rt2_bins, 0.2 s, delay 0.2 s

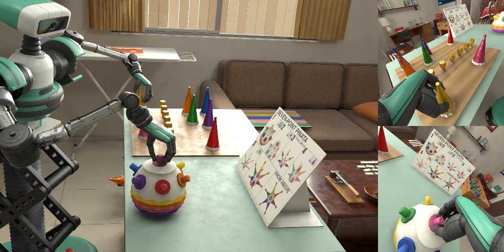R 598 -142 187, 0 0 -100, 93 38 0, 17, tips 15 28 125, 21 61 126, 4 59 126, -12 58 122, -28 59 109. L 233 620 94, -2 -43 -90, -100 5 -1, 28, tips 15 -22 125, 21 -63 126, 4 -67 126, -12 -63 122, -28 -67 109. Base. Camera 977 -1318 801, -22 90 -37, 96 27 7

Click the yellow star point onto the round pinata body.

0 128 128 128 129 128 158 255 128 134 126 128 126 128 128 127 128 128 128 128 128 128 128 142 118 150 123 133 132 229 128 125 127 128 129 128 128 129 128 128 128 128 128 128 128 128 128 128
